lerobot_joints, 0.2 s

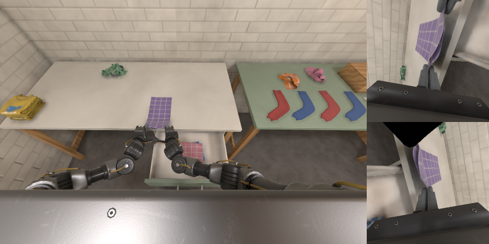R joints 23 -6 -80 61 45 -30 -52, 545 100 853, 88 26 -40, 42 -1 91, 2. L joints 17 33 -72 90 43 -33 -48, 548 228 854, 90 -5 -42, -42 1 -91, 2. Torso joints 889. Base. Head 0 57. Camera 120 0 1571, 54 0 -84, 0 -100 0
{"right_j1.pos": 22.8, "right_j2.pos": -5.7, "right_j3.pos": -80.0, "right_j4.pos": 61.3, "right_j5.pos": 45.0, "right_j6.pos": -30.2, "right_j7.pos": -51.7, "right_grip.pos": 2, "left_j1.pos": 17.1, "left_j2.pos": 32.8, "left_j3.pos": -71.9, "left_j4.pos": 90.4, "left_j5.pos": 43.2, "left_j6.pos": -32.6, "left_j7.pos": -48.3, "left_grip.pos": 2, "t1.pos": 888.8, "forward.pos": 0.0, "left.pos": 0.0, "turn_left.pos": 0.0, "pan.pos": 0.1, "tilt.pos": 57.2}

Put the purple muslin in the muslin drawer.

{"right_j1.pos": 22.6, "right_j2.pos": -3.4, "right_j3.pos": -80.2, "right_j4.pos": 66.9, "right_j5.pos": 46.3, "right_j6.pos": -32.9, "right_j7.pos": -54.1, "right_grip.pos": 1, "left_j1.pos": 17.0, "left_j2.pos": 33.1, "left_j3.pos": -72.0, "left_j4.pos": 93.7, "left_j5.pos": 44.3, "left_j6.pos": -34.8, "left_j7.pos": -50.7, "left_grip.pos": 2, "t1.pos": 888.9, "forward.pos": 0.0, "left.pos": 0.0, "turn_left.pos": 0.0, "pan.pos": 0.1, "tilt.pos": 57.2}
